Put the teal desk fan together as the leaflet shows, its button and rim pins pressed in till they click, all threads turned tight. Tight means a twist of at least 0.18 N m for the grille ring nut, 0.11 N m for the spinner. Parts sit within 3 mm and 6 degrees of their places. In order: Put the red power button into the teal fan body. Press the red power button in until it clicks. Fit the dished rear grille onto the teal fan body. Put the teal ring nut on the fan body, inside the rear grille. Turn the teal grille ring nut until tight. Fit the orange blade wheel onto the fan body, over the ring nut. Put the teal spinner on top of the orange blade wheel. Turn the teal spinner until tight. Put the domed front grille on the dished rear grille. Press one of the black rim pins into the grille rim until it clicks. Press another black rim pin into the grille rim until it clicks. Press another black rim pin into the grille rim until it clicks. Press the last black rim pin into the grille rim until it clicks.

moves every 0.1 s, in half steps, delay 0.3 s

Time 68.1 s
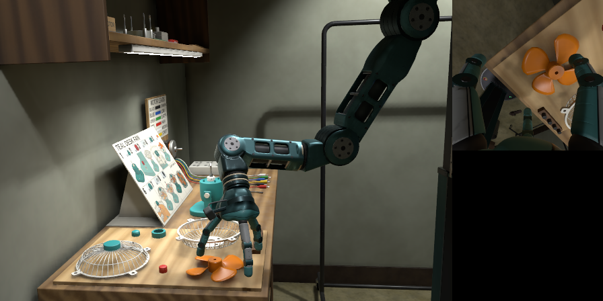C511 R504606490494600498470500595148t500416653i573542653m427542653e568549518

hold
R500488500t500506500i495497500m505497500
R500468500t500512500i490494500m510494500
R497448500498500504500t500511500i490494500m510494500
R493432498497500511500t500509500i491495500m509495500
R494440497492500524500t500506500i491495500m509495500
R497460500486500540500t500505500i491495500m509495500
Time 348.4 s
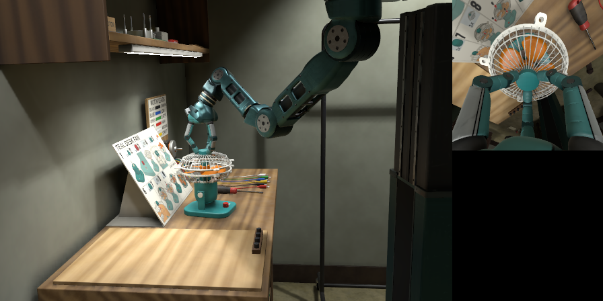C511 R481568617500600500599500513035t500474652i523513652m479512652e536541574

Ri487487493m513489493
R500500500i487487493m513489493
Ri487487493m513489493
Rt500511496i490490495m510492495
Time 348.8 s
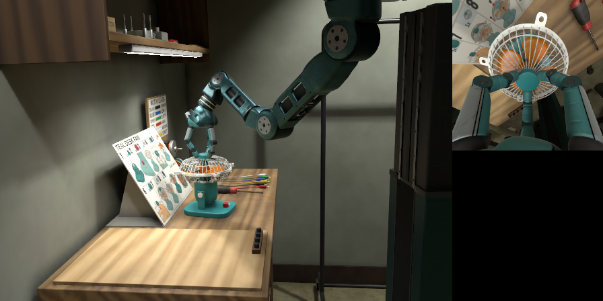C511 R481571617500600500599500513035t500474652i523513652m479512652e536542574

Rt500504499i497497499m503497499
Rt500499500i501500500m499500500
Rt500499500m499501500
Rt500498500i501501500m499501500
Rt500498500i502501500m498501500
Rt500495500i505503500m494503500
Rt500495500m494504500
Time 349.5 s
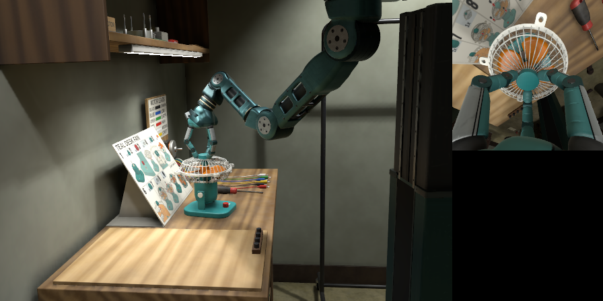C511 R481571617500600500599500513038t500472653i525514652m478513653e536542574

Ri503502500
hold
hold
hold
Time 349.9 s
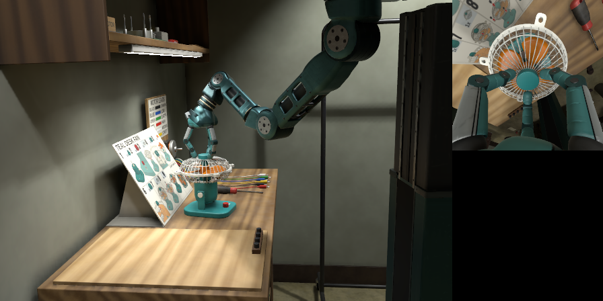C511 R481571617500600500599500513050t500467653i529517652m472516653e536542574

R500496500
R501482499
R502466496501500501500
R508460473507496507500
R518464445514492515500
R531498419518488522500
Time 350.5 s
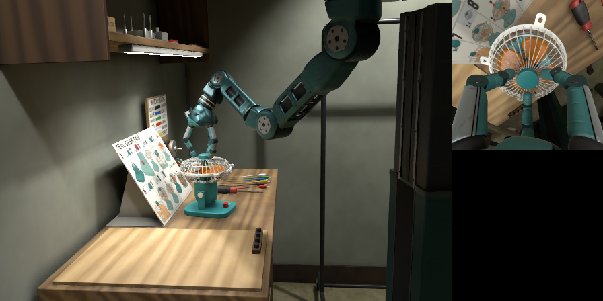C511 R481569617500600500599500513052t500466653i530517652m471517653e536541574

R541532403520486525500
R547548394519486523500
R551550396515484516500
R555550400508484509500
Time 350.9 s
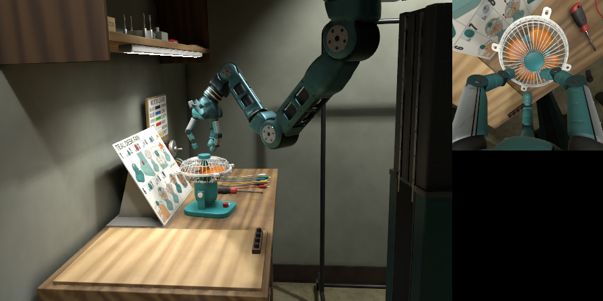C511 R484564607489599509598509519052t500466653i530517652m471517653e541550566

R556552405503484503500
R559552407497484497500
R563550412493484490500
R565550418489484480500
